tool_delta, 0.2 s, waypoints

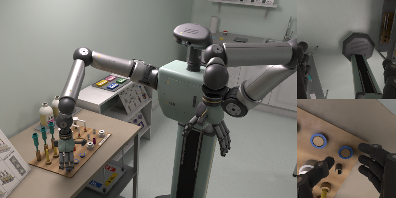R -357 884 1051, 0 100 -4, 18 -4 -98, 42, tips 0 -31 145, 23 29 146, 0 29 146, -23 29 146. L 218 520 758, 0 100 0, -83 0 56, 126, tips 0 76 145, 23 -74 147, 0 -74 147, -23 -74 147. Base. Camera 940, 2 44 90, 100 -5 0

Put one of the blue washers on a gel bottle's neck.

R499500502500500500501t500500500i500500500m500500500r500500500 L500499501500500500500 B500500501
